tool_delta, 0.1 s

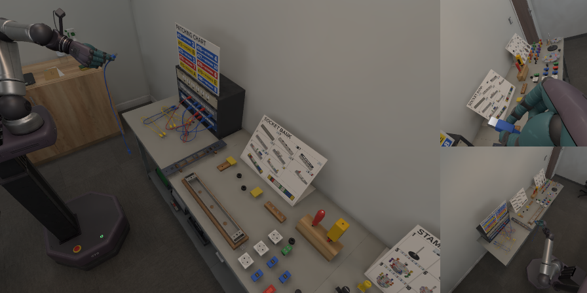R -442 429 940, 70 50 51, 59 0 -81, 3, tips 17 33 125, 16 57 126, 6 45 64, -10 42 57, -22 41 52. Base. Camera 1842, 2 70 71, 100 -2 0

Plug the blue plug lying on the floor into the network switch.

R500500499500500500497t500508498i501492497m500500500r500500500l501500499 B501500500
